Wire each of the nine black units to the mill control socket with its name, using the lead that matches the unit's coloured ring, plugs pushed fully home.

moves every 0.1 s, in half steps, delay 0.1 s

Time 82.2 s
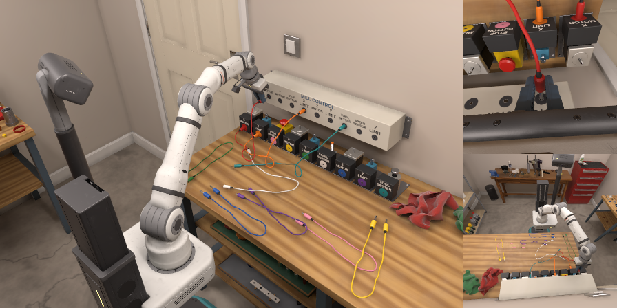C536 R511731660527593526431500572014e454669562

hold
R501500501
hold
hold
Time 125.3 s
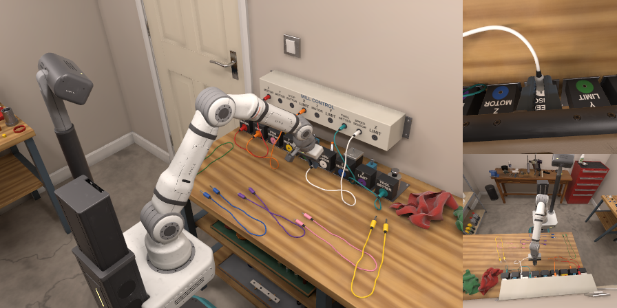C536 R556765583527593526431500572011e472658527

R522530520
R515514513
hold
R500498500501502499500
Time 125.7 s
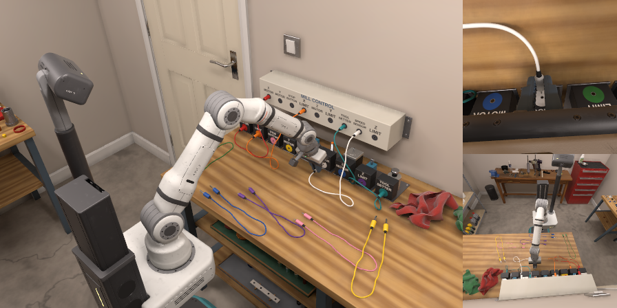C536 R559772586527593526431500572011e478663531

hold
R500498500500500500500
hold
hold
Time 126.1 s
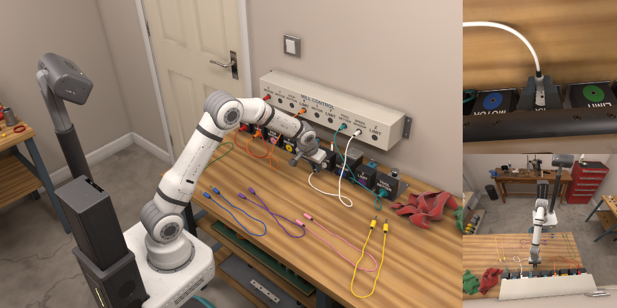C536 R559771586527593526431500572011e478663531

R504498504
R507498510
R510500513499498501500
R510500510
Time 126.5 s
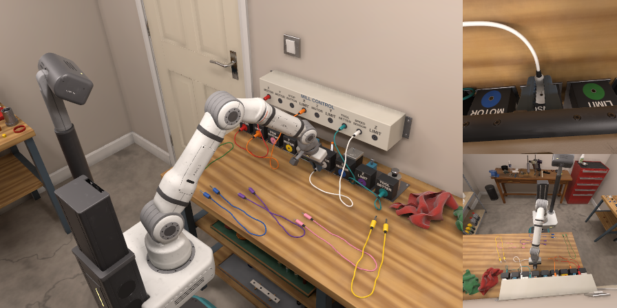C536 R560771587527593526431500572011e478664532

R511498509
R508498509
R505500506
R504500504501500499500
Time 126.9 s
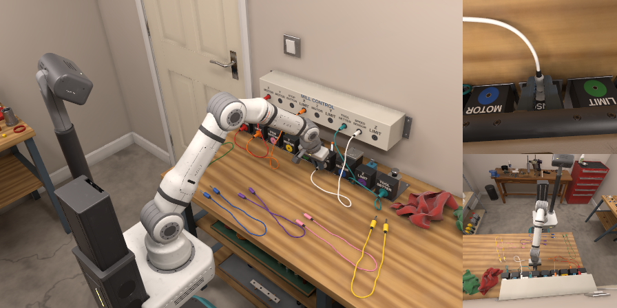C536 R562771589526593525430500572011e480665533

hold
hold
R507500507
R512500513
R516500517
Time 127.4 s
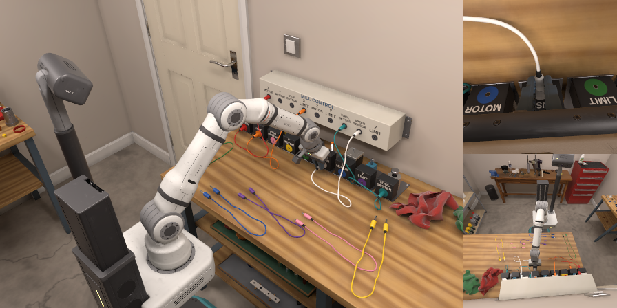C536 R563771589526593525430500572011e480666533

R519500520
hold
R514500515
hold
hold
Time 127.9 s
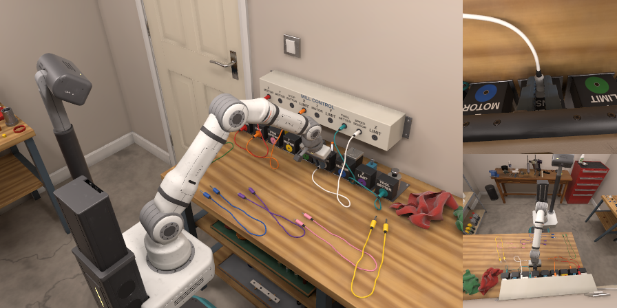C536 R563771590525594524430500572011e481668534

R510500510
R505500506
R501498501
R497498497
hold
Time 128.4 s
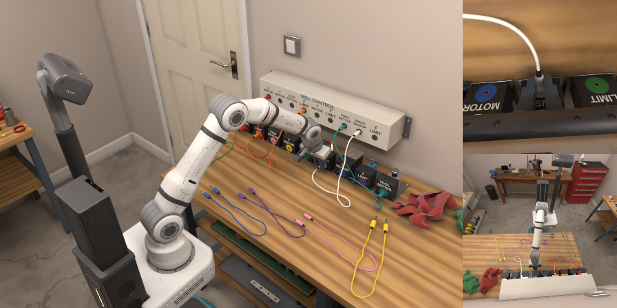C536 R563771590526593525430500572011e481667534

hold
R497498497500500500519
hold
hold
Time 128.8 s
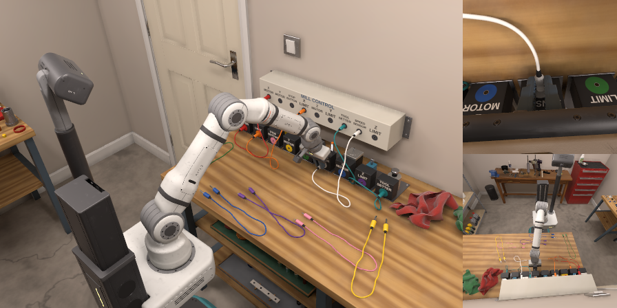C536 R563771590527593526430500572011e481666534

R499498499
hold
hold
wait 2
R490480490
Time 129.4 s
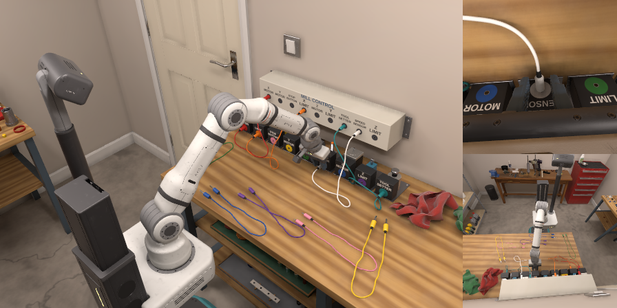C536 R563771590527593526430500572030e480666533

R479456481
R477426478
R481408482
R489394488
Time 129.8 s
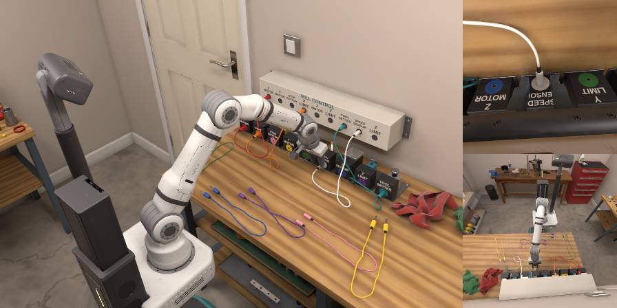C536 R560762587527593526430500572030e475661530

R496388496
R500386500
R494390500500496500500
R468406492500482500500
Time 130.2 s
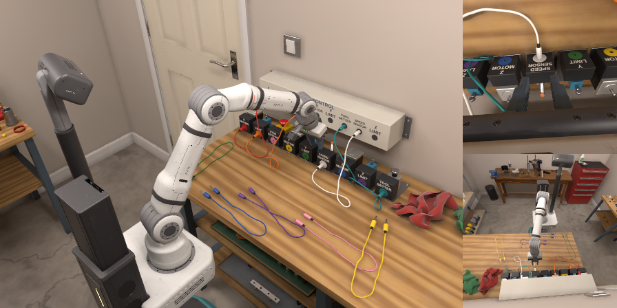C536 R558739586527593526430500572030e467654525

R437430483500464500500
R412468473500448500500
R399504469500440500500
R396532469501436501500
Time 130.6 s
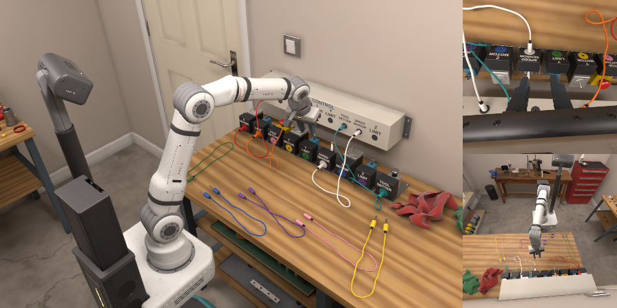C536 R547724582521593531415501553030e457647518

R396546469501438501500
R398552467499438501500
R398552467499438501500
R399554466500440500500
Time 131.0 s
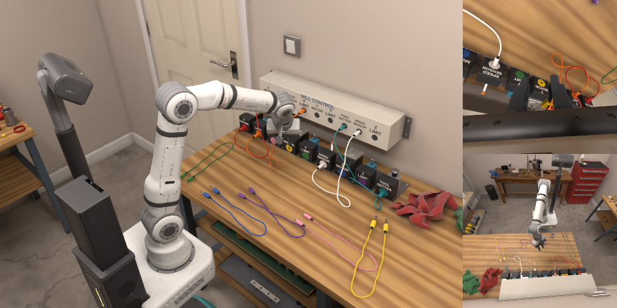C536 R524733575504593537401501510030e447643511

R402558466500442500500
R406564468500444500500
R417572471500450503500
R441584479499464501500
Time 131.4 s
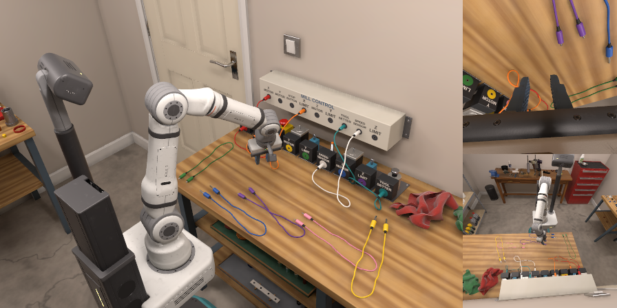C536 R503745568489593535405501468030e441641508

R466588488500478500500
R485576495500490500500
R494552497
R499526499
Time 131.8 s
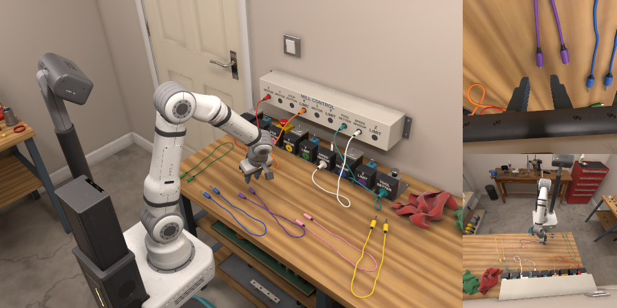C536 R494763565482593532413500450030e447643512

hold
hold
hold
hold
R500514503
